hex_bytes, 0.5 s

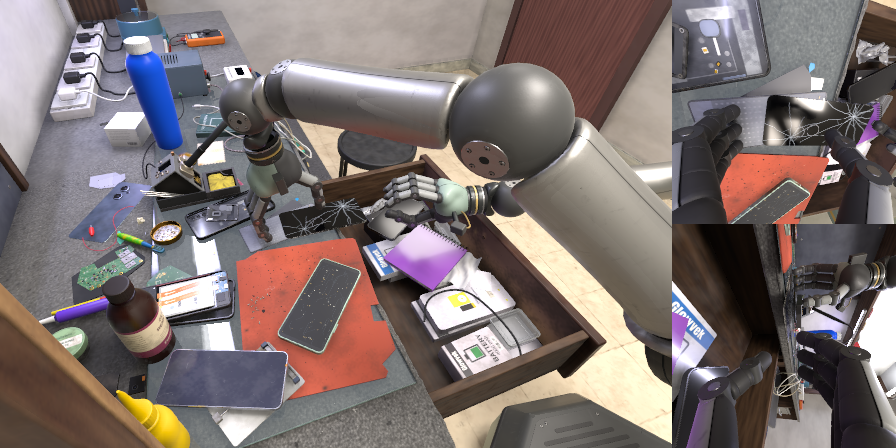R 128 508 579, -99 14 4, -14 -99 0, 29, tips 0 -24 144, 23 23 146, 0 23 146, -23 23 146. L -74 482 518, 20 98 9, 90 -22 39, 96, tips 0 57 145, 23 -57 146, 0 -57 146, -23 -57 146. Camera 514, 2 70 72, 100 -2 0

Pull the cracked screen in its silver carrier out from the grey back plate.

84B7F08887D181E80BD798008647ED8007BC7F38007BC7F38007BC7F38108C583280A7EF8463A4800800800800800800800800800800800800
